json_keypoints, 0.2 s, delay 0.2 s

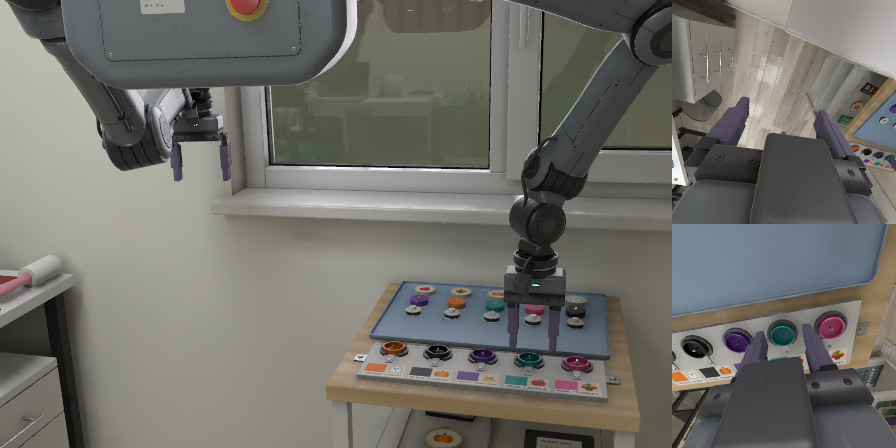R 270 -416 45, 0 0 -100, -15 -99 0, 52. L 599 229 264, 0 0 -100, 0 -100 0, 94. Base. Camera -943 -260 586, 95 13 -27, 12 -99 -4
{"right": {"points": [269.1, -415.8, 165.3, 275.0, -380.1, 45.3, 264.1, -451.2, 45.2]}, "left": {"points": [598.9, 229.0, 383.7, 598.8, 171.9, 263.7, 598.9, 285.9, 263.6]}, "base": [0.0, 0.0, 0.000]}

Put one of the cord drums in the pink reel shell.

{"right": {"points": [337.7, -455.8, 169.2, 341.7, -433.9, 49.1, 334.4, -479.2, 49.4]}, "left": {"points": [599.2, 229.0, 383.9, 599.3, 172.0, 263.9, 599.3, 286.0, 263.9]}, "base": [0.0, -0.1, 0.000]}
